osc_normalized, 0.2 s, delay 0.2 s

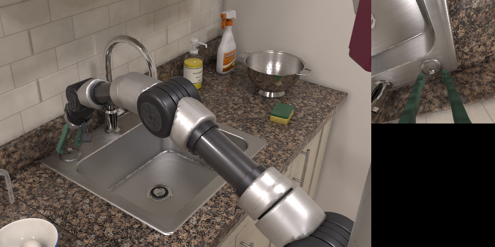R 860 -115 217, 49 -9 -87, 19 98 0, 44. Camera -66 568 977, 50 -69 -52, -80 -59 2

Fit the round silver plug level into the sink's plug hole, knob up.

[0.002, -0.003, -0.009, 0.000, 0.000, 0.000, 0.08]
